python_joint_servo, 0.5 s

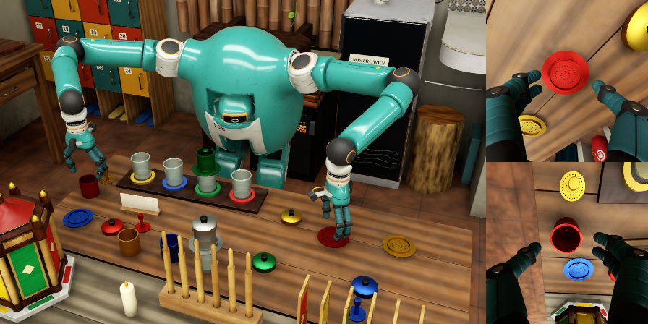R joints 96 93 -73 108 97 -80 -54, 478 -363 849, 1 0 -100, -5 100 0, 76, tips 0 -47 145, 12 46 146, -12 46 146. L joints 90 96 -76 106 -84 73 -114, 469 406 810, 0 0 -100, -83 -56 0, 74, tips 0 46 145, 12 -45 147, -12 -45 146. Torso joints 385. Base. Camera 1580 524 1723, -80 -27 -54, -31 95 -2
right.servo_j([1.670, 1.619, -1.275, 1.892, 1.685, -1.391, -0.943])
right.gripper.move(0.076)
right.move_thumb(0.000, -0.047, 0.145)
right.move_index(0.012, 0.046, 0.146)
right.move_middle(-0.012, 0.046, 0.146)
left.servo_j([1.575, 1.674, -1.321, 1.848, -1.467, 1.271, -1.990])
left.gripper.move(0.074)
left.move_thumb(0.000, 0.046, 0.145)
left.move_index(0.012, -0.045, 0.147)
left.move_middle(-0.012, -0.045, 0.146)
torso.move(0.385)
base.move(0.000, 0.000, 0.000)

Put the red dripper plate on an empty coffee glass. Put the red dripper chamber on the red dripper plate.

right.servo_j([1.660, 1.615, -1.277, 1.886, 1.681, -1.383, -0.929])
right.gripper.move(0.074)
right.move_thumb(0.000, -0.045, 0.145)
right.move_index(0.012, 0.043, 0.146)
right.move_middle(-0.012, 0.043, 0.146)
left.servo_j([1.565, 1.671, -1.325, 1.846, -1.477, 1.259, -1.987])
left.move_middle(-0.012, -0.045, 0.147)
